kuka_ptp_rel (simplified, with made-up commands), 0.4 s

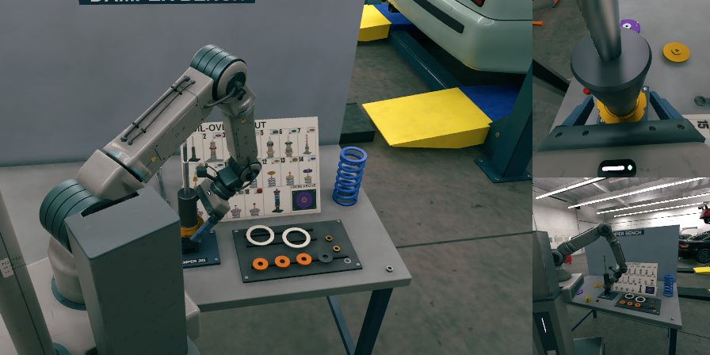R joints 79 59 7 105 18 58 15, 230 -312 106, 17 68 -71, 97 -23 0, 101. Torso joints 590. Base. Camera -647 177 1053, 60 -51 -62, -61 -79 6

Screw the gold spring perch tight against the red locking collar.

PTP_REL {A1 -10.73, A2 1.58, A3 0.03, A4 -5.26, A5 -19.28, A6 6.80, A7 -8.34}
